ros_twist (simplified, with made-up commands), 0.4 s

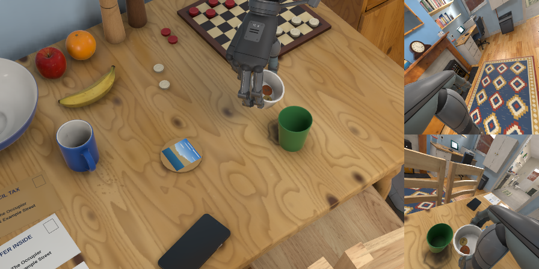R 371 -642 893, 4 15 -99, 95 -30 0, 68, tips 18 12 148, 29 96 149, 8 97 149, -12 51 67, -26 49 61. L 729 265 1028, 0 0 -100, -100 0 0, 114, tips 18 13 147, 25 -124 148, 5 -124 149, -15 -125 145, -33 -123 122. Camera 1193 -583 1816, -59 -14 -80, -20 98 -3

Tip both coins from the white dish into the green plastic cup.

right_twist: {linear: {x: -0.001, y: 0.003, z: 0.004}, angular: {x: -0.22, y: 0.09, z: 0.00}}
right_gripper: {position: 0.052}
right_thumb: {thumb_x: 0.000, thumb_y: 0.000, thumb_z: 0.000}
right_index: {index_x: 0.000, index_y: 0.000, index_z: 0.000}
right_middle: {middle_x: 0.000, middle_y: 0.000, middle_z: 0.000}
right_ring: {ring_x: 0.000, ring_y: 0.000, ring_z: 0.000}
right_little: {little_x: 0.000, little_y: 0.000, little_z: 0.000}
left_twist: {linear: {x: 0.000, y: 0.000, z: 0.000}, angular: {x: 0.00, y: 0.00, z: 0.00}}
left_gripper: {position: 0.114}
left_thumb: {thumb_x: 0.000, thumb_y: 0.000, thumb_z: 0.000}
left_index: {index_x: 0.000, index_y: 0.000, index_z: 0.000}
left_middle: {middle_x: 0.000, middle_y: 0.000, middle_z: 0.000}
left_ring: {ring_x: 0.000, ring_y: 0.000, ring_z: 0.000}
left_little: {little_x: 0.000, little_y: 0.000, little_z: 0.000}
